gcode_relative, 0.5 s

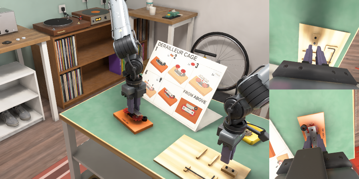R 344 2 914, 0 0 -100, 100 10 0, 21. L 218 410 906, 0 -1 -100, 96 27 0, 16. Base. Camera 830 819 1539, -45 -75 -49, -86 51 0

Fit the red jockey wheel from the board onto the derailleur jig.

T1 G91 G1 X0.4 Y-9.6 Z-15.5 A0.0 B0.0 C0.0 S0.0
